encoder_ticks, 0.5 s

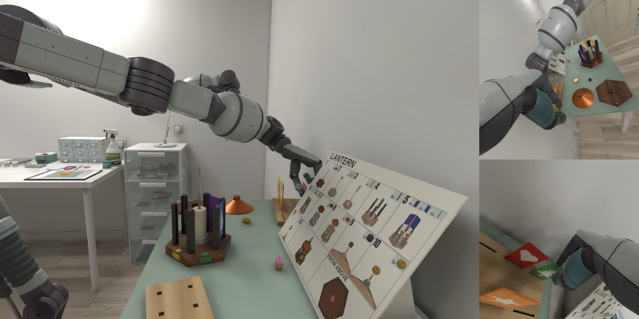R joints 91 -15 -100 23 37 -69 64, 955 93 111, 4 -39 -92, 97 -21 14, 9, tips 21 37 153, 24 78 155, 9 55 93. L joints 70 58 -41 86 98 -81 -51, 717 400 285, 0 0 -100, -36 93 0, 3, tips 22 -41 153, 24 -75 155, 8 -54 93. Torso joints 522. Base. Camera 657 -726 371, 7 98 -18, 100 -7 2
3089,1882,915,2315,2471,1268,2772,9,21,37,153,24,78,155,9,55,93,2841,2711,1584,3022,3169,1128,1467,3,22,-41,153,24,-75,155,8,-54,93,522,0,0,2048

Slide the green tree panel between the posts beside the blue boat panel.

3089,1882,914,2316,2471,1268,2773,2,21,41,153,24,73,155,9,55,93,2841,2711,1584,3023,3169,1128,1467,3,22,-41,153,23,-76,155,8,-54,93,522,0,0,2048
